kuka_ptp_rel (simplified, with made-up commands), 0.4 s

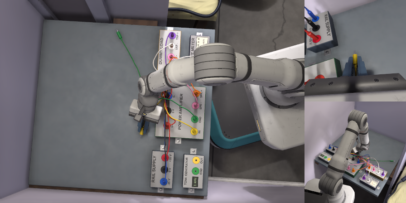R joints 15 45 115 80 40 37, 586 8 28, 31 58 -76, 84 -54 -7, 11. Torso joints 507. Base. Camera 551 51 1427, -2 -9 -100, -96 27 -1

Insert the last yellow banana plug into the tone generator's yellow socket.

PTP_REL {A1 -3.97, A2 -13.33, A3 8.61, A4 0.81, A5 -5.45, A6 -3.52}
GRIP(0.0)
